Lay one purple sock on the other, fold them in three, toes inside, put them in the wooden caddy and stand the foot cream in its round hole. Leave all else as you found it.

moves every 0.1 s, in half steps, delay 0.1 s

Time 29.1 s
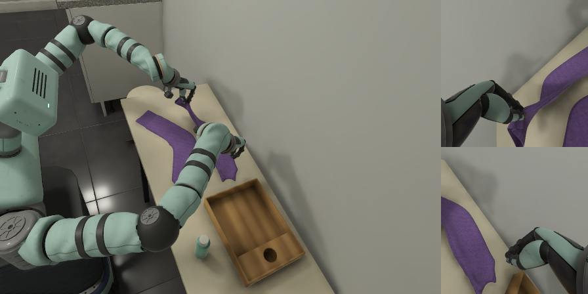C551 R540693395506600505581492557000t512538604i519543606m503539604e490648309 L499693453507600504415508449000t512470606i518460605m504459606e409646475

Rt500501499i500497499
hold
R499500498i500497499 L498500499
hold
Ri499498499
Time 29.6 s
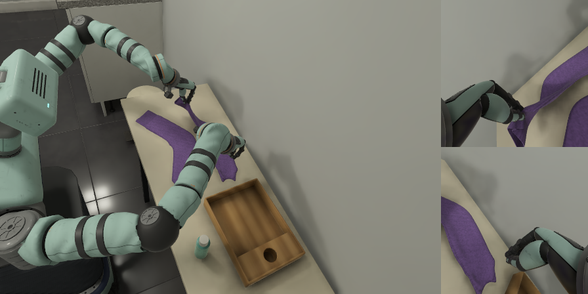C551 R540693394506600505581492557000t512537603i519543606m503540604e490649309 L499693453507600504415508449000t512470606i518460605m504459606e409646475

Rm499502500 L499498498
hold
R496502499t500499500i500499500m499503501
R494510500t500492500i501507501m499510502
R490520499t500484501i501515501m499516502
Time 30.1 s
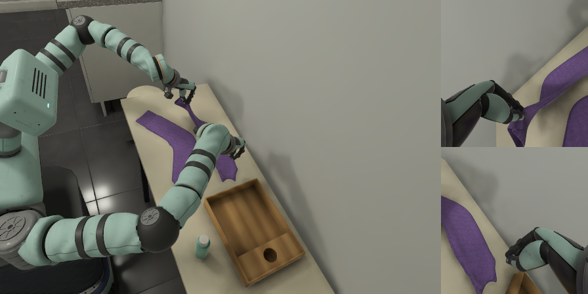C551 R540694394506600505581492557000t512536603i519544606m502542605e490649309 L499693453507600504415508449000t512470606i518460605m504459606e409646475

R486534498t500483500i500516500m500515500
R484544498t500488501i499514500m501511500 Lm500509495
R484548500i499506499
R484546500i499501499m501502500
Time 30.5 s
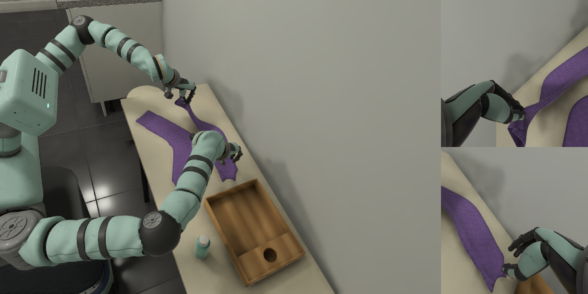C551 R538702394507600504582492557027t512520604i519560607m502559606e491651308 L499693453507600504415508449000t512470606i518460605m506459606e409646475

R485542500
R490532499
R492522498t501501500
R496510499
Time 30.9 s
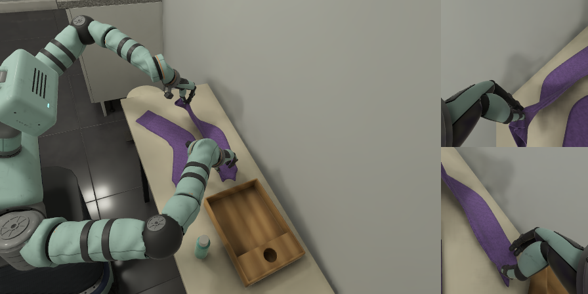C551 R535711394506600505582492557029t512518605i518560606m503560605e492655308 L499693453507600504415508449000t513470606i518460605m507459606e409646475

hold
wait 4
R497496497
hold
hold
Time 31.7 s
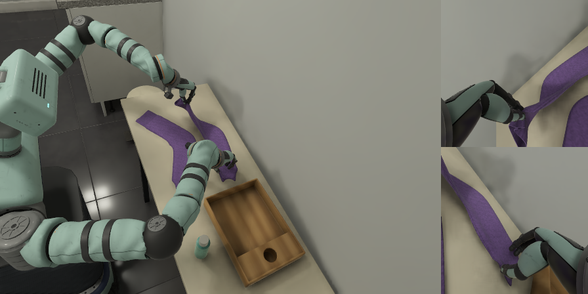C551 R535712394506600505582492557028t513519604i518560606m503560605e492656308 L499693453507600504415508449000t513470606i518460605m507459606e409646475

hold
R498504499
R498510499
R498514499
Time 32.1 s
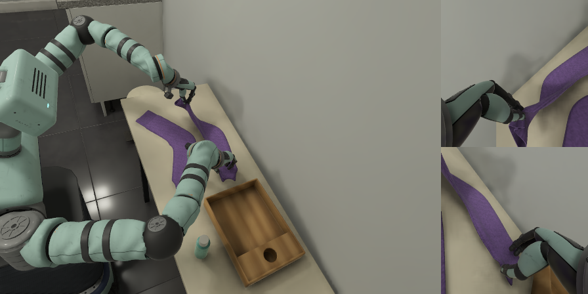C551 R535713394506600505581492557028t513519604i518560606m503560605e493656308 L499693453507600504415508449000t513470606i518460605m507459606e409646475

R498514499
R498510499
R499506498
hold
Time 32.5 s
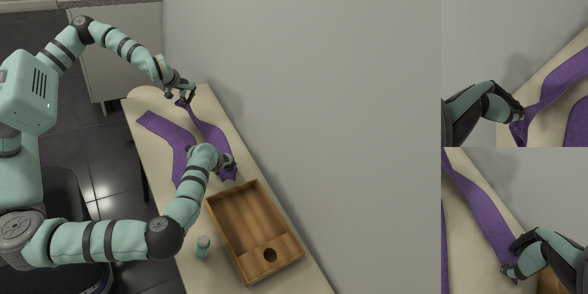C551 R535716394506600505581492557028t513519604i518560606m503559605e493658308 L499693453507600504415508449000t513470606i518460605m507459606e409646475

hold
hold
Rt500504500i500493500m500494500
R498502499
Ri500493500m500494500
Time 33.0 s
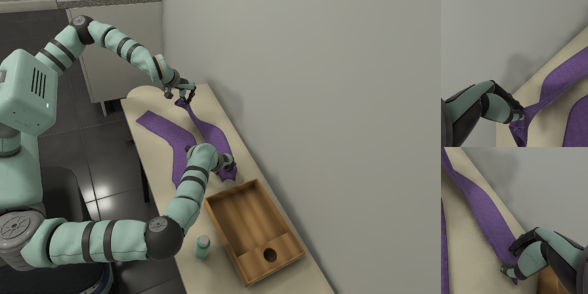C551 R535716394506600505582492557022t513521604i518555606m503555606e493658308 L499693453507600504415508449000t513470606i518460605m507459606e409646475

Rt500505500i500493499m500494500
Ri500493500m500494500
Rt500505500i500493500m500494500
Rt500506500i500494500m500494500
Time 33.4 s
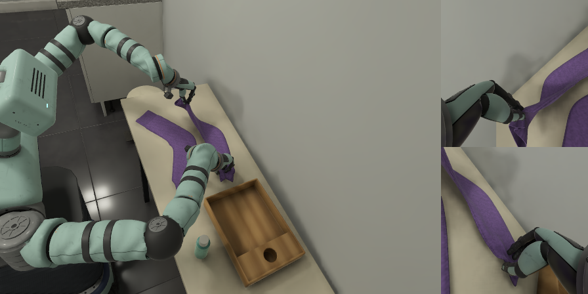C551 R535716394506600505581492557013t513523605i518549606m503549606e493658308 L499693453507600504415508449000t513470606i518460605m507459606e409646475

Rt500506500i500492499m500494500
Rt500506499i500493498m500494499
Rt500507499i499494498m500494499
Rm500495500
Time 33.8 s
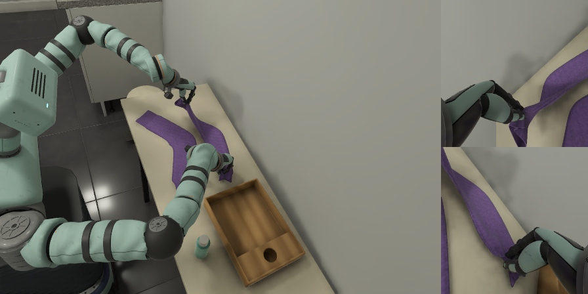C551 R535716394506600505581492557001t512528605i519541605m503542605e493658308 L499693453507600504415508449000t513470606i518460605m507459606e409646475

Rt500506500
Rt501510497i499495498m501497498
Rt502519493i499489495m501494496
Rt503526489i498484493m501491495
hold
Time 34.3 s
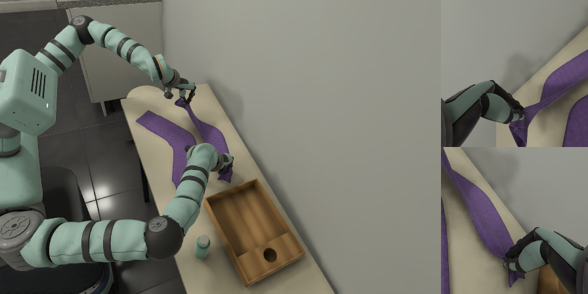C551 R535716394506600505581492557000t513529605i519541605m503541606e493658308 L499693453507600504415508449000t513470606i518460605m507459606e409646475

hold
hold
R500500500
R502492501
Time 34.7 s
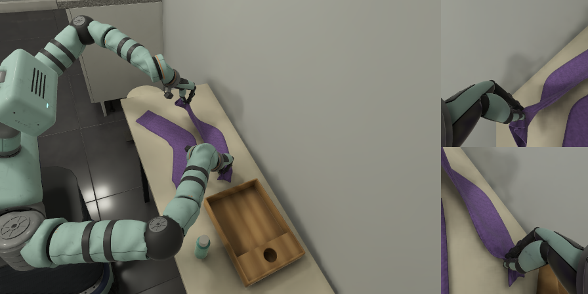C551 R535716394506600505581492557000t513529605i518539605m505541606e493658308 L499693453507600504415508449000t513470606i518460605m507459606e409646475

R504480501
R505464504
R505448504
R503440503
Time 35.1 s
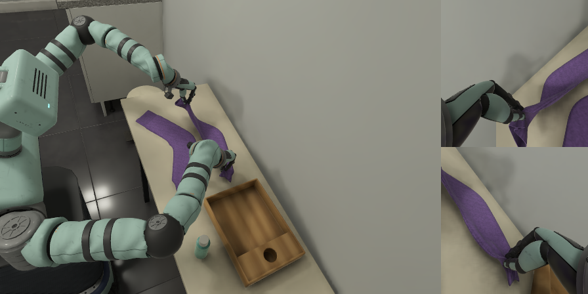C551 R537711395506600505581492557000t513529605i518539605m505541606e493656309 L499693453507600504415508449000t513470606i518460605m507459606e409646475

R505434504
R503434503
R503442503 L498498499
R501458502
